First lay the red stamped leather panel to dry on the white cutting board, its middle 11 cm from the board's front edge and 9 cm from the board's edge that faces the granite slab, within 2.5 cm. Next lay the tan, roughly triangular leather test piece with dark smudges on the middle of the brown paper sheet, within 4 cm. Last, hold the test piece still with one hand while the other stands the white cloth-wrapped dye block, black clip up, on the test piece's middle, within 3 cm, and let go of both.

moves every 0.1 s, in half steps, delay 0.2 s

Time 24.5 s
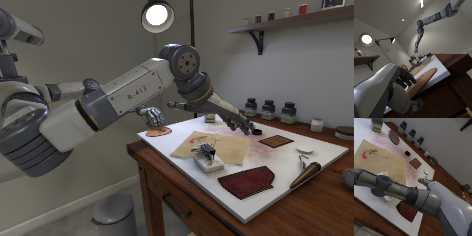C517 R516553358499600499580501560096t621498541i524628612m504639614r486623615l464620589e442529318 L465581472541571442459571557036t515479624i521428625m504428625r488428621l473426609e383532499

Rt411505547r500495501 Lt500497500i500504500m500505500r500505500l500505500
Rm500496500l501498501 Lt499497500i500504500m500505500r500505500l500505500
Lt499497500i500504500m500505500r500505500l500505500
Lt500496500i500504500m500505500r500505500l500505500
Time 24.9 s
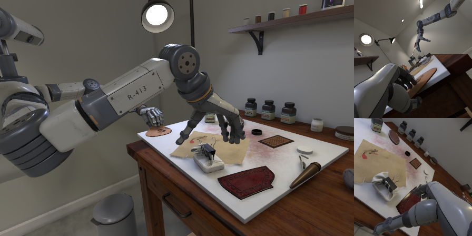C517 R516553358499600499580501560096t535487622i521600626m504602626r488601622l471599605e441529318 L464581472541571442459571558027t516475624i521433625m504435625r488434621l472432609e383533499

Rt498504501i500498500 Lt500496500i500504500m500505500r500505500l500505500
Rt499511502i500495501m500498500 Lt500501500i500504500m500500499r500505500l500505500
Rt500504501i500499500m500499500 Li500504500m500500499r500505500l500505500
Rt500508501i500497501m500497500 Li500504500r500505500l500505500
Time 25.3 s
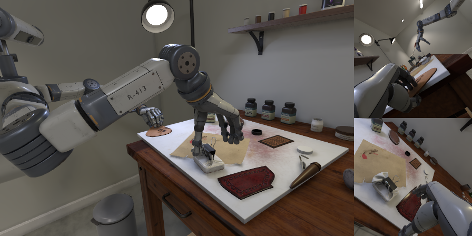C517 R516553358499600499580501560090t515494625i521598626m504599625r488600622l473596606e441529318 L464581472541571442459571558020t515473624i521438625m504438626r488440622l472438609e383532499

Rt500495498i500503499m500501500 L501498498t501494499i500502499m500501500r500501500l500501500
L501480496t501491499i500502499m500502500r500501499
L502460494i500502499l500499500
Rt500497500 L506440492t500493499i500504499m500502500l500501500
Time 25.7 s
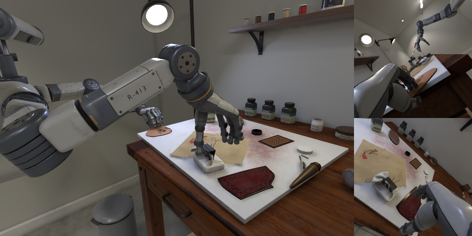C517 R516553358499600499580501560084t515499625i521597626m504598625r488600622l473596606e442529318 L465581472541571442459571558018t515473624i521441625m504438625r487443622l472442609e383531499

L511430486t500494498i500504499m500503499
L516426479t500493498i500504499m500503499l500502500
R502500501 L517428475t500493498i500503499m500503499
R500498510500502500500 L515420477498500499500i500503500l501502500
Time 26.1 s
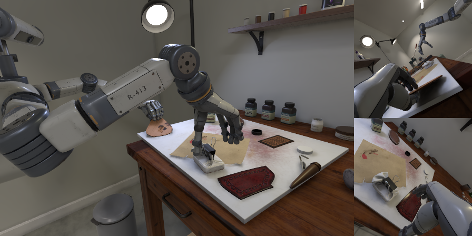C517 R516553358499600499580501560090t515494625i521599625m504599625r488600622l473596606e442529318 L466567470541571442459570558006t516464623i521444624m504442624r487444621l472443609e382522500

R500498520500506500500 L516414479498496499500t501494498i500504499m500502500
R501496531500510500500 L534432466498488499500t501494498i500506498m500502500e503452482
R501496538501514498500 L557460448500480500500t501492498i499508497m500503500r500501500l500502500e519468475
R502496547501518498500 L572486436500474500500t501491497i499508497m500503499
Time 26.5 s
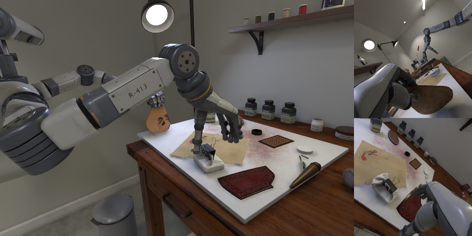C517 R516552361499600499582501557090t515494625i521599625m504599625r488600622l473596606e442527319 L470550465542570443458571557001t516460622i521445625m504444624r487444621l473445609e382511497

R501498554501520498500 L574502433498470499500t501490497i499509497m500504499
R502500557501520498500 L575510432498468499500t501488496i500510497r500501500l500501500
R501502554501520498500 L578510428500468497500t501487495i500510496l500501500
R502504544501516498500 L579508430501468498500t501485494i499512495m501505498r500502499l500502500
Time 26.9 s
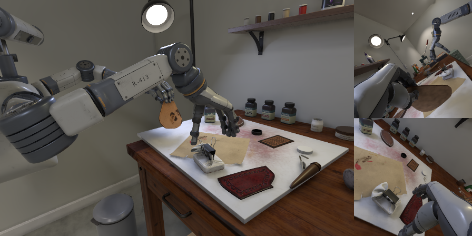C517 R516552372500600500589500545090t515494625i521599625m504599625r488600622l473596606e444521322 L487547451553570452448571547000t516460622i520446624m504445624r487444621l472446609e389511491

R501504538501512498500 L579510430500466500500t501484494i499513495
R499504527502508501500 L576510430500468497500t501483493m501506498
R500504520502506501500 L576512430500470497500t502481492i499514494
L576516440500474500500t502480491i498515493m500506497l500501500
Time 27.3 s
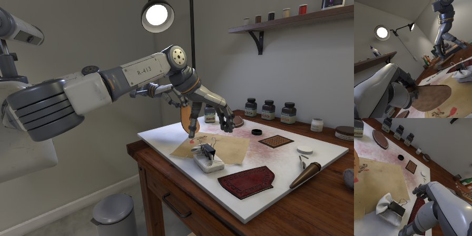C517 R516552381500600500594499535090t515494625i521599625m504599625r488600622l473597606e446516325 L504549435563570466439571533000t516460622i521446625m504446624r487445621l472448609e399523482

L568522451500478500500t502479491i498516493m500507497
L550532465500486500500t502478490
R500498500 L533540483t503477489i501517492r501501500l501501500
L520536497500498497500t503476489i502519492m501507497
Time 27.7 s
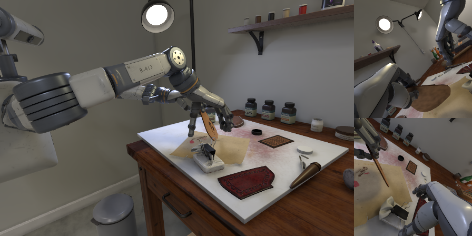C517 R516553383500600501594500533090t515494625i521599625m504599625r488600622l473597606e447515326 L519552423568570477434571522000t515459622i518446625m504447625r487446620l472449609e409534462

L504536501t503475488i503520491r500501500
L490540503500500500500t503474487l500501500
L481536508t503472486i501520491m500508496r500501500
L478528509
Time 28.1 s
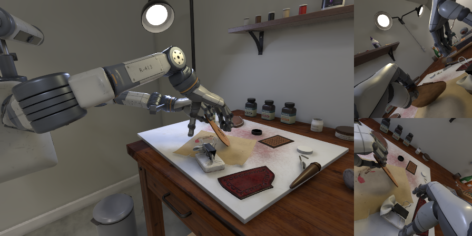C517 R516553383500600501594500533090t515494625i521599625m504599625r488600622l473597606e447515326 L522561421568569478434572521000t515460623i518447625m505447625r488447620l473450609e409539458

L481526508
L486520505i500518491r500502499
hold
hold
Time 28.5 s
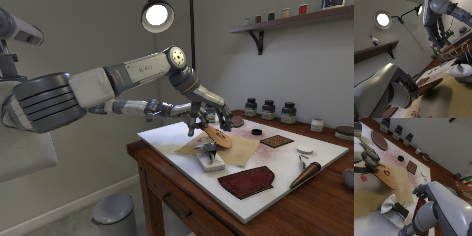C517 R516553383500600501594500533090t515494625i521599625m504599625r488600622l473597606e447515326 L518566423569569478434572521000t515461623i520448625m504447625r488447620l472450609e406549463

Lt503472487i500516493m500506497r500501500
Lt501487495i500507497m500503499r500500501
Lt500501500i499500500m500499500r500499500
Lt499502500i498497500m500497500r500497500l500497500
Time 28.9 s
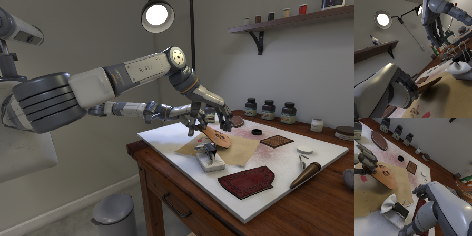C517 R516553383500600501594500533090t515494625i521599625m504599625r488600622l473597606e447515326 L517567423569569478434572521000t516462624i522448625m504448625r488448620l472450609e405549463

Lt499504500i499495500m500495500r500495500l499495500
Lt500508500i500489500m500489500r500490501l500486500
Lt500508500i500490500r500491501
Lt500505500i501493500r500493501
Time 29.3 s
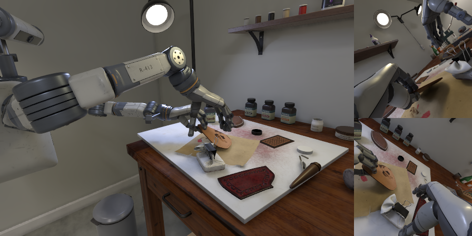C517 R516553383500600501594500533090t515494625i521599625m504599625r488600622l473597606e447515326 L517567423569569478434572521007t515466624i519444625m504444625r488444620l472447609e405549463

Lt500501500l501494500
L502506497m500500501
L505516494r500499500
L505524494l500499500
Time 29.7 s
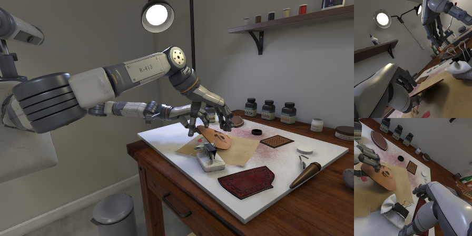C517 R516553383500600501594500533090t515494625i521599625m504599625r488600622l473598606e447515326 L517567423569569478434572521022t515472624i520436625m504436625r488436622l473435609e406549462

L503526492
L502526494i501500501
L502526494
L487520500
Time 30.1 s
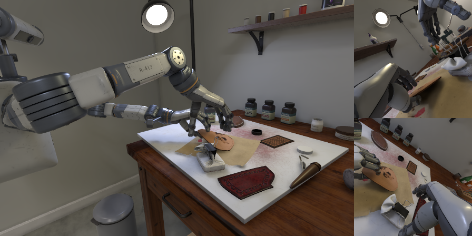C517 R516553383500600501594500533090t515494625i521599625m504599625r488600622l473598606e447515326 L518571422569569478434572521021t515472624i520436625m504436625r488435622l473433609e406550460

L468508508
L450490519e463548562
L437474523e457532576
L449450517e472496569
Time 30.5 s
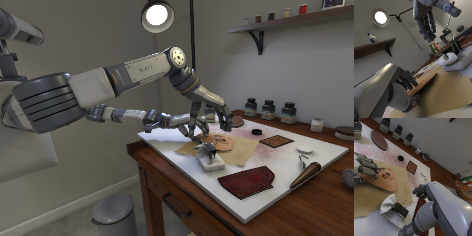C517 R516553383500600501594500533090t515494625i521599625m504599625r488600622l473598606e447515326 L514575423569569478434572521021t515471624i521435626m504436625r488435622l473433609e401559465

L471430508t500499501e495458552
L489432501
L498448499t500499500
L503472500
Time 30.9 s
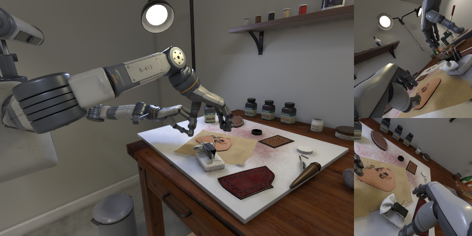C517 R516553383500600501594500533090t515494625i521599625m504599625r488600622l472598606e447515326 L505563426569569478434572521021t515471625i521436626m504436625r488435621l473433609e398554477

L501488498
hold
hold
Lt503505500i500496500m500497500r500497500l500496500
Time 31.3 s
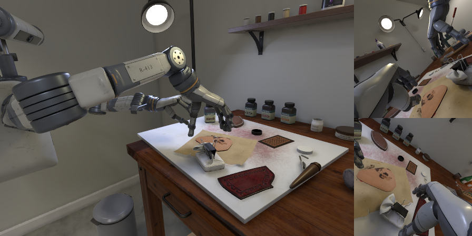C517 R516553383500600501594500533090t515494625i521599625m504599625r488600622l472598606e447515326 L505557426569569478434572521020t515471624i521436626m504436625r488435621l473433609e399551477

Lt511521500i499492500m500492500r500490501l501488500
Lt510529501i499486502m501489502r501486502l502487500
Lt510527500i499486501m501486503r501486502l502487499
Lt510525497i501486501m501486503r500486501l499488498
Lt510523494i501486500m500485502r499486500l497488498
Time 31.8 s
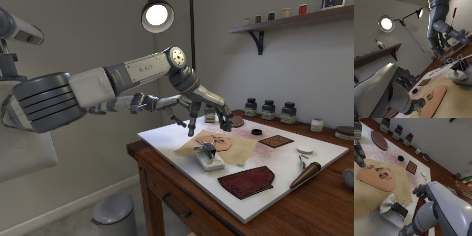C517 R516553383500600501594500533090t515494625i521599625m504599625r488600622l472598606e447515326 L505558426569569478434572521045t524488625i521427626m504429626r488426623l474423610e399551477

Lt511521492i501486499m500485501r499486499l496489497
Lt512519490i501486498m500485500r499486498l496489496
Lt515514489i501486497m500485499r499486498l497489495
Lt515511490i501486496m500485498r499486497l497489495
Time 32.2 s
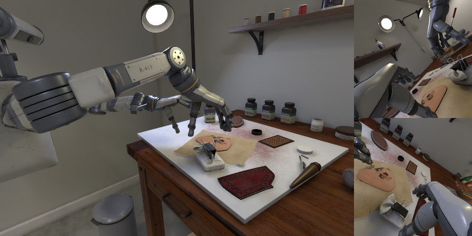C517 R516553383500600501594500533090t515494625i521599625m504599625r488600622l472598606e447515326 L505558426569569478434572521096t538520619i521407627m505408629r488406623l471407607e399551477

Lt514510489i501486495m500485497r499486496l497489494
Lt514505490i501488495m500485496r499486495l497491494
R502502501 L499502502502500501500t514504490i501489494m500485495r499486494l498493495
R501512508498504499500e505506504 L491510505504500511500t512501492i501490494m500486494r499488494l498493494
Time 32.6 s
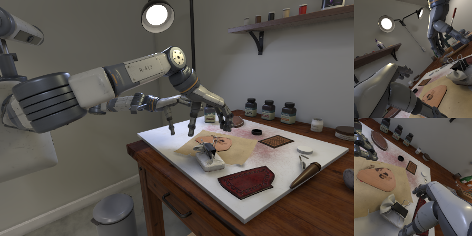C517 R516553383500600501594500533090t515494625i521599625m504599625r488600622l472598606e447515326 L505558426569569478434572521096t557528609i523389622m505389627r486389619l467392600e399551477

R501528516498508499500 L483518509507498520500t509499495i501489494m500486493r499491495l498493494
R501548516498514499500 L480522513506496528500t509499495i501489493m500486493r499494497l498494494
R500562513498516499500 L480526513508496532500t508499495m500488493r500496498l498494494
R500568507500510500500 L480526513510498533500t509499494i500496497m500491495r500497499l498495494
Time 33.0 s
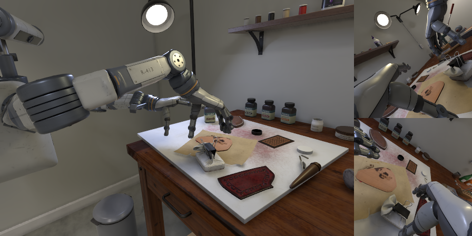C517 R516557385501600500596499529090t515494625i521599625m504599625r488600622l472598606e448516327 L502561427561577481427564523096t572530600i524375614m505371620r485374612l464383593e399545480

R502566501 L481526511510498533500t511499492r500498499l498496495
R501556498 L483526509510496533500t511498490m500498498
R500544500 L485528506510496533500t511499488e512462484
R500534500 L487530507508498532500t509501488e516460479
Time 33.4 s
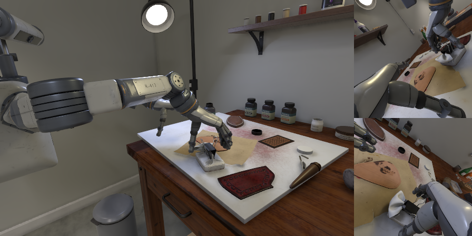C517 R516571386500600500597500523090t515494625i521599625m504599625r488600622l472598606e449518328 L497567430541591488413542525096t585523595i524370610m504359613r485370611l462378586e401536480

R500526500 L488530509508498532500
R500514500 L488536506508496532500t506498494
L489540504508498529500t506497494
L492538504504498518500t507497493
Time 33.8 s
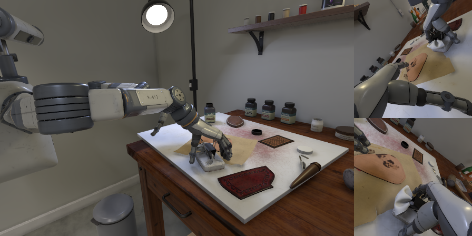C517 R516578386500600500597500523090t515494625i521599625m504599625r488600622l472598606e450519328 L493574432518598496405518525096t596523581i524370610m504359613r485370611l461377585e404531475

L496532502t507496491
L499528502t507497490
L499524502t507498488
L499516502t506497490
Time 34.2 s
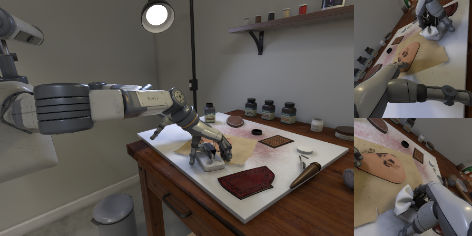C517 R516578386501600500597499523090t515494625i521599625m504599625r488600622l472598606e450519328 L491582433506600498403507524096t605517573i524370610m504359613r485370611l461377585e405533472

Lt506496488m499503504
Lt506496485m499505505
L500508500502500504500t506495487i500501501m499505505
Lt504496490m500509507
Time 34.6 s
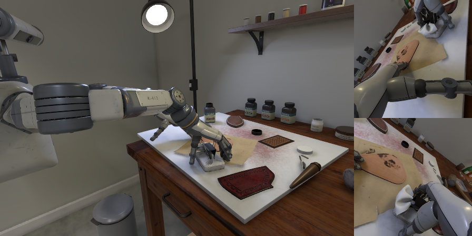C517 R516578386501600500597499523090t515494625i521599625m504599625r488600622l472598606e450519328 L492584433508600498403509524096t613512559i524369610m504356610r485370611l461377585e405534473

Lt503496490m500511508
Lt503497487m501513509
Lt503496489i500500499m502513508
Lt502496491i500499499m503513508
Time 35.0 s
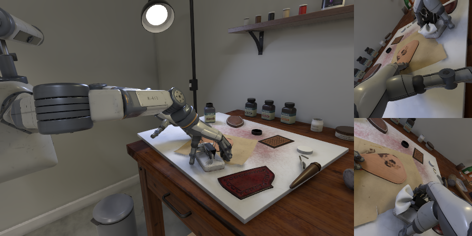C517 R516578386501600500597499523090t515494625i521599625m504599625r488600622l472598606e450519328 L492584433509600498403509524096t619505545i524370611m503357612r485370611l461377585e405534473

R503502500 L496510502t501497492i500499499m503513508
Lm502511508
Lm501510507
Lm500508506
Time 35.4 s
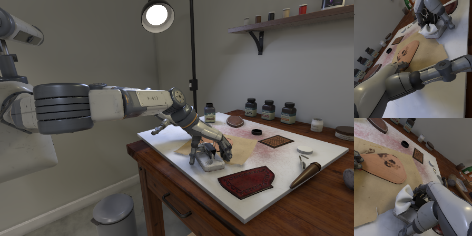C517 R516578386501600500597499523090t515494625i521599625m504599625r488600622l472598606e450519328 L492583433509600498403510524096t622500533i524369610m505359613r485370611l461377585e405534473

Lm499508507
Rt500499500i500487500m500488500r500489500l500490504 Lm499508506
Rl500489504 Lm498509506
Ri500488500m500488500r500489500l500489503
Rt500499500i500488500m500488500r500489500l500490500
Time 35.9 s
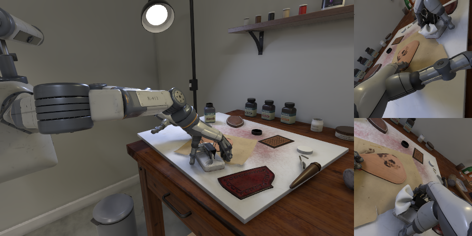C517 R516578386501600500597499523088t515494625i521596625m504597625r488598622l472596606e450519328 L492583433509600498403510524096t622499531i524369610m504358613r485370611l461377585e405534473

Rt500502501i500498501m499500500r500493500l499499499
Rt500510502i500497500m500501499
Rt500519502i500494499m500499499r500496500l500501499 Lm500509505
Rt500519501i500491499m500495499
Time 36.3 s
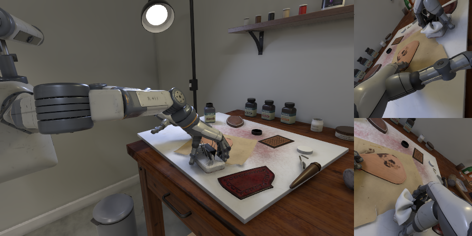C517 R516578386501600500597499523074t515494625i521582626m504584626r488583622l473582610e450519328 L492584432509600498403510524096t622499531i524369610m504359613r485370611l461377585e405534473

Rr500498500 Lm501509506
Rt499512500i500493500m500496500r500497499l500498500 Lm502509507
Rt499513500i499492499l500498500 Lm502506506
Rm500496500l500498500 Lm502505505
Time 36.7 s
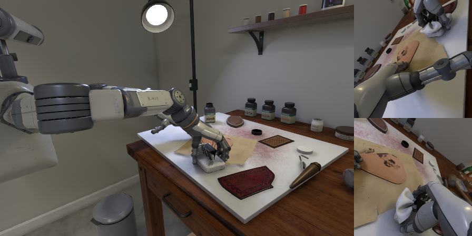C517 R516578386501600500597499523062t516504626i521579625m504582625r487583622l473582609e450519328 L492584433509600498403509524096t622499531i524369610m504359612r485370611l461377585e405534473

Rl500498500 Lm501506506
Rt500514500r501497500 Lm500507506
Lm499509506
Ri500492499 Lm499506504
Lm498504502
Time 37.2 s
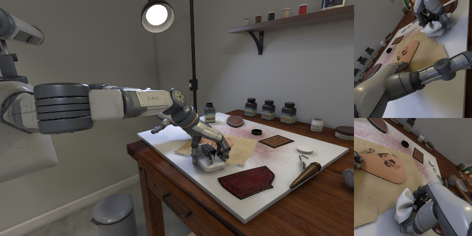C517 R516578386501600500597499523062t516504626i521579625m504581625r488583621l473578609e450519328 L492584433509600498403510524096t622499531i524369610m505358613r485370611l461377585e405534473

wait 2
Lm499506504
R502492501 Lm499508505
R502476501 Lm500510507
R505464514500498500500t499514499m500496499r500497500 Lm500511508
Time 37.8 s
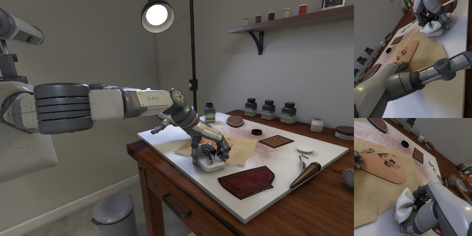C517 R516578386501600500597499523062t516504626i521579625m504581625r488583621l473578609e450519328 L492584433509600498403509524096t622499531i524369610m504357611r485370611l461377585e405534473

R512460537500494500500 Li500501501m500509507
R521470559500488500500 Lm501508507
R525488572500486500500 Lm501507506
R529500580500486500500 Lm501508507
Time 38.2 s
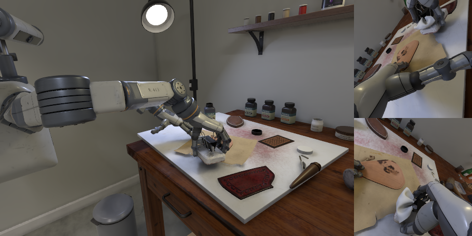C517 R518571392501600500596499526061t515503625i521578625m504581625r487583622l473578609e453513334 L492584432509600498403509524096t622499531i524370610m504358612r485370611l461377585e405534473

R531504582500486500500 Lm501509507
R528506579500486500500 Li500499499m501510507
R527512574501488498500e522496573 Lm500509506
R522520557503490500500e518504559 Lm500508505
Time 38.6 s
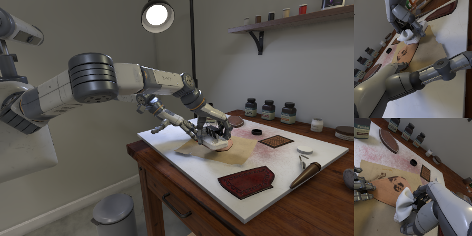C517 R524570409500600499593500537061t515503625i521578625m504581625r487583622l473578609e459509351 L492584433509600498403510524096t622499531i524370611m505358613r485370611l461377585e405534473

R512526530 Lm499507504
R505526509500498500500 Lm499507504
R503522502 Lm498508505
R502514501 Lm499509506
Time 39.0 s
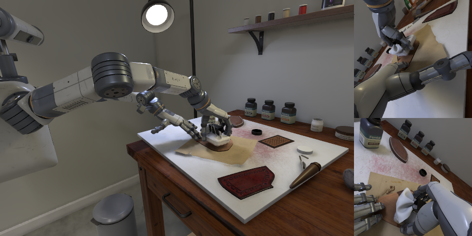C517 R528575419500600500591500542061t515503625i521578625m504581625r487583622l473578609e462510360 L492584433509600498403509524096t622499531i524369610m504358612r485370611l461377585e405534473

R501506498t498515500i500493499 Li500501501m499509507
Lm499508507
Lm499506506
R500502500 Lm500507506
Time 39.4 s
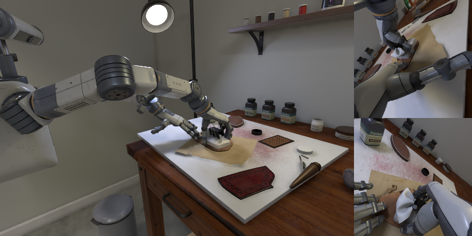C517 R528577419501600500591500542061t515503625i521578625m504581625r487583622l473578609e462511360 L492584432509600498403509524096t622499531i524369610m504358612r485370611l461377585e405534473

Rt500507501i500497500m500498500r500498500 Lm501509507
Rt501500500i500500501m500499500r500499500 Lm501510507
Rt500498500i500502500m500502500r500502500l500502500 Lm502509506
Rt500496500i500504500m500505500r500505500l500505500 Lm501507504
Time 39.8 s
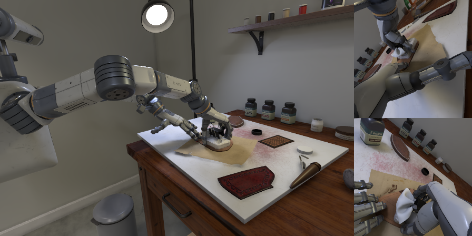C517 R528577419501600500591499542062t515502625i521578625m504581625r487583622l473578609e462511360 L492584433509600498403509524096t622499531i524370611m504358612r485370611l461377585e405534473

Rt500490499i500517499m500516500r500512500l500513499 Lm501506504
Rt500489499i500517500r500514500l500515497
Rt500493499m500510500r500510500 Li500499499m500508505
Rt500498500l500505498 Li500498498m499509506
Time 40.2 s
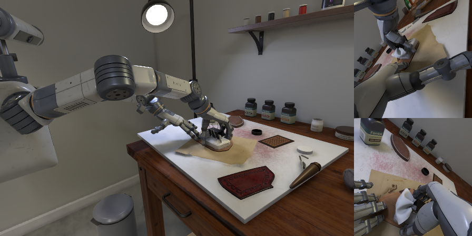C517 R528577419501600500591500542081t515495624i521589626m504591625r487591622l472588609e462511360 L492584433509600498403509524096t622499531i524370611m505358612r485370611l461377585e405534473

Li499497497m498510507
Li499498498m498511508
Rt500501500 Li500501500m498510507
Li500502502m498509507
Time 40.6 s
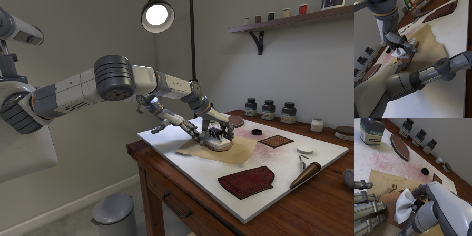C517 R528577419500600500591500542092t515490624i521597625m504597625r487598622l472596606e462511360 L492584432509600498403509524096t622499531i524368608m504358612r485370611l461377585e405534473

Lm499509507
Lm499508507
R502492501 Lm500509507
R502476501 Lm501510507
